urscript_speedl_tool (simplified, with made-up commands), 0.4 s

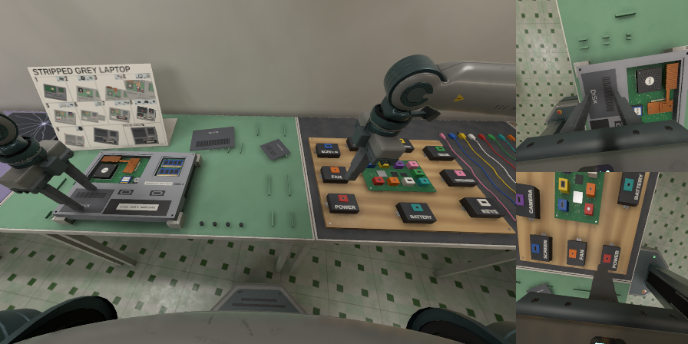R 261 414 317, 0 100 0, -4 0 -100, 0. L -514 478 286, 0 100 0, 3 0 100, 55. Base. Camera 550, 0 78 62, 100 0 0

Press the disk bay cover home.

right: speedl(in_tool([0.000, 0.000, 0.000, 0.00, 0.00, 0.00]), a=5)
right: rq_move(255)
left: speedl(in_tool([0.002, 0.001, 0.026, 0.00, -0.01, 0.00]), a=5)
left: rq_move(195)
set_base([0.000, 0.000, 0.000])
